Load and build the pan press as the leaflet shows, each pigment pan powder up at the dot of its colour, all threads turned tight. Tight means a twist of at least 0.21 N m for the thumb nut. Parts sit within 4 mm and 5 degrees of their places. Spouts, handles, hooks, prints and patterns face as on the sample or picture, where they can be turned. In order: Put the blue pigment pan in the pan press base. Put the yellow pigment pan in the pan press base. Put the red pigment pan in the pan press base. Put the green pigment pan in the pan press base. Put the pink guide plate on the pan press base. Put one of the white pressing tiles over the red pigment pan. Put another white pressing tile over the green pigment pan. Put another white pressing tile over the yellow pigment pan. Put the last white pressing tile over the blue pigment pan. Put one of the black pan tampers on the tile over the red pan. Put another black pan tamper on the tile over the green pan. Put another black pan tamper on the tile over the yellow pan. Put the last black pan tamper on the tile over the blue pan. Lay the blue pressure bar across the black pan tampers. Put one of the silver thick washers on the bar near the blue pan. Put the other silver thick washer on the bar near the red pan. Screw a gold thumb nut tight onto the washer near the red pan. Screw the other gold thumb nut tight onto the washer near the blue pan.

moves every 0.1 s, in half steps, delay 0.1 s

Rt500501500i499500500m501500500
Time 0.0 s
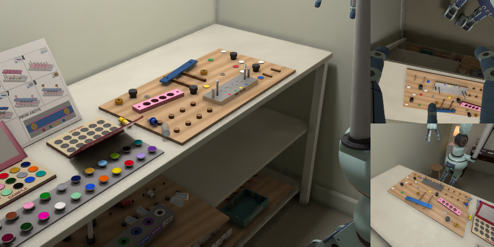C530 R617618631499600500416500446142t500418647i571541647m429541647e623524550

R500510502500504500500t500512500i490494500m510494500
R499524504500508500500
R501542506500512500500t500511499i491495499m509495499
R501560508500518500500t500507499i491495499m509495499
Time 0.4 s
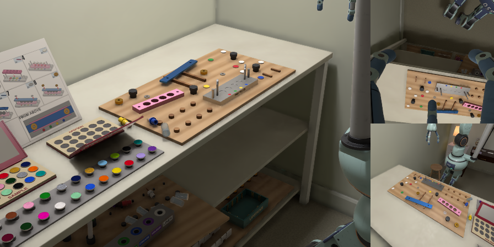C530 R617623632499600500413500451124t500430647i561535647m439535647e623525552

R500572510500522500500t500506500i490495500m510495500
R500582512500526500500t500505500i490494500m510494500
R500586514500528500500t500506500i489494500m511494500
R500588514500528500500t500507500i490494500m510494500
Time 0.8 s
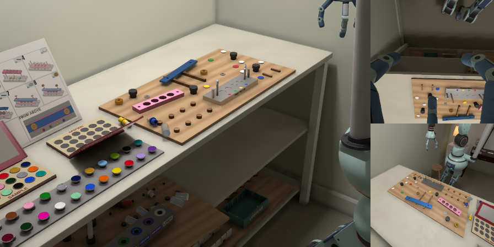C530 R618638634499600500406499465105t500436647i551530647m449530647e622526560

R500582512502526498500t500508500i490494500m510494500
R500570510502522498500t500508500i490494500m510494500
R501552508500516500500t500508500i490494500m510494500
R501536504500512500500t500509500i490494500m510494500
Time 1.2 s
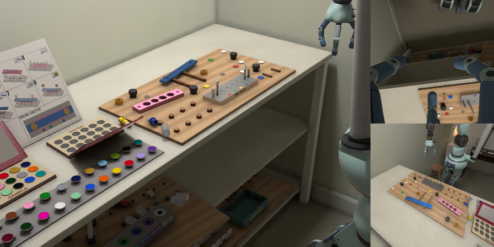C530 R618655637500600500401500483080t500446646i539523647m461523647e621530573

R502518502t500509500i490494500m510494500
R500506500t500512500i490494500m510494500
Rt500512500i489494500m511494500
Rt500512500i490494500m510494500
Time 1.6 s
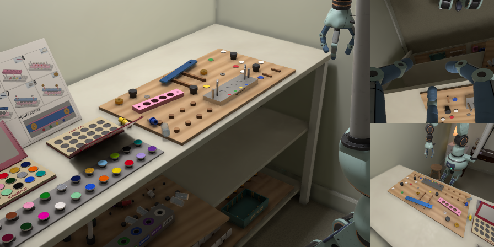C530 R618658637500600500401500487051t500460647i526515647m474515647e621532578

Rt500512500i495497500m505497500
Rt500512500i496498500m504498500 B504500503
Rt500502499i496497498m504498498 B514500514
Rt500510496i484490492m516490492 B529500528
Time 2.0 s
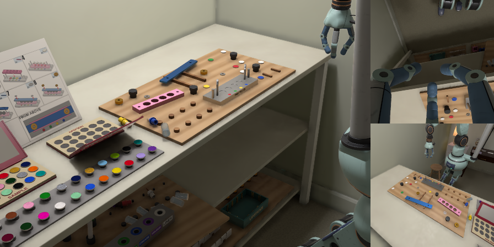C530 R615658638500600500401500485032t500473646i520511647m480511647e619532579

Rt500503499i496498498m504498498 B543501541
Rt500513496i488493494m512493494 B553502550
Rt500499502i508505504m492505504 B558502555
Rt500498501i504502502m496502502 B557502555
